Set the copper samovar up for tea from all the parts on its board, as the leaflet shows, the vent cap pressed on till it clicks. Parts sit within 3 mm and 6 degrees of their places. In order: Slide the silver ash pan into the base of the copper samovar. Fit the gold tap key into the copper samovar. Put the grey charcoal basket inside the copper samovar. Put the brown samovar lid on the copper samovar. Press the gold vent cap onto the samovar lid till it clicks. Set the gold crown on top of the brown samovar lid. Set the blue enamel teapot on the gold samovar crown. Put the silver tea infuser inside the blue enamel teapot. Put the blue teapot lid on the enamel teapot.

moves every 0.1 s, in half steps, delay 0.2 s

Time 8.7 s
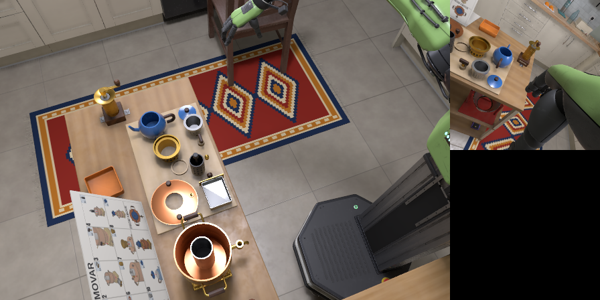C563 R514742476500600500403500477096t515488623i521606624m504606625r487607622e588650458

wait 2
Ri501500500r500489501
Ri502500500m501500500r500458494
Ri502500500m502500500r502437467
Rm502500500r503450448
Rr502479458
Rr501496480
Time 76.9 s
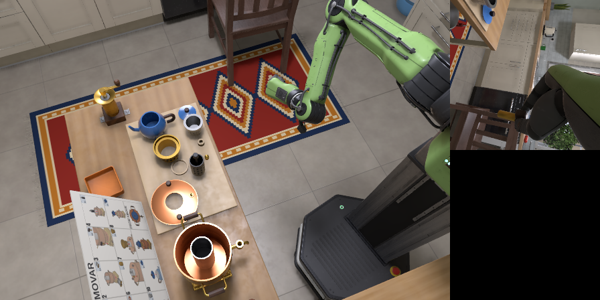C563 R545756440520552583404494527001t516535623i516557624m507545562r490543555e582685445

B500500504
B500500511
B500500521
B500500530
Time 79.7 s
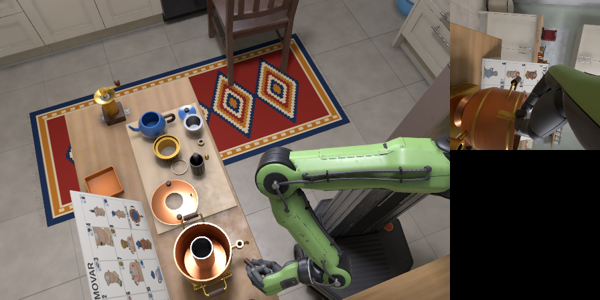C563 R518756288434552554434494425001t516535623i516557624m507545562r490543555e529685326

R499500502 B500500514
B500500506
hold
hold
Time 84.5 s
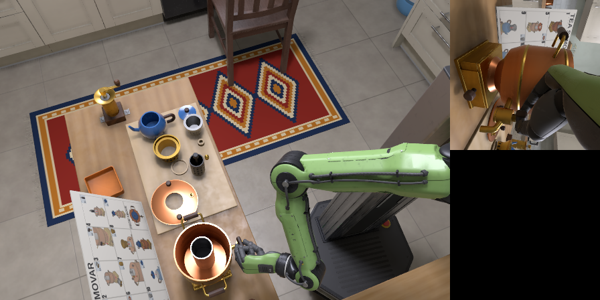C563 R511778309457550575411489456004t514533624i516559625m507545562r490543555e540704334

Rt500498500i499502500m500499505r500498506
R502498496i499502500m500497506r500498508
R505492489i499502500m500499506r500498506
R512486481m500500504r500499504
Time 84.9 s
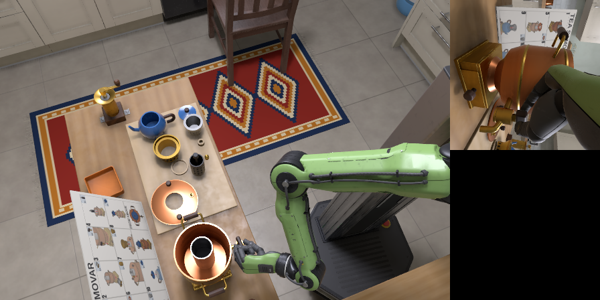C563 R511778309457550575411489456007t514531624i515562625m507544566r490541559e540704334

R515484474500498500500t501499500m500501504r500500503
R516482472500496500500t501499501m499501503r500500502
R514482476500496500500m500500502
R511488483500496500500m500500502
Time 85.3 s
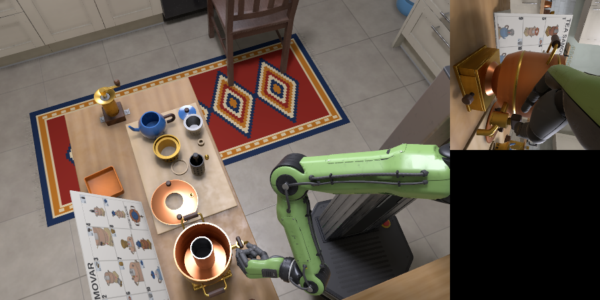C563 R513776305456550575411489455009t515530624i515564625m507543572r490540565e540704333

hold
hold
hold
R504498493498496499500t500492500i500508500
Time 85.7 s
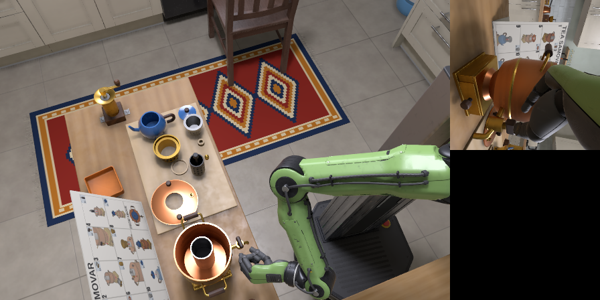C563 R515774302455550574412489453009t515529625i515564625m507543574r490540566e539704331

R506496483497490496500
R512494472495484493500
R515492465494480490500
R522490457493474487500
R526490453494472486500
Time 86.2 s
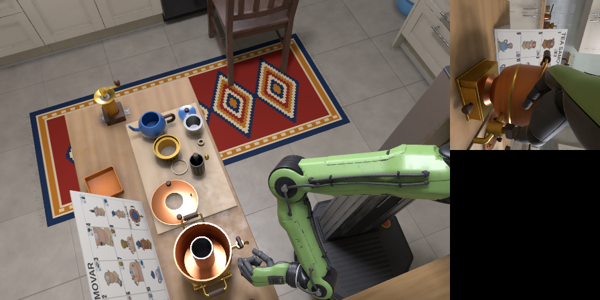C563 R516773298452553570415491448020t515522625i515572625m507543574r490540566e538702330

R530490453494470486500
R532488454494470486500
R534490459496472487500
R531492464497476487500
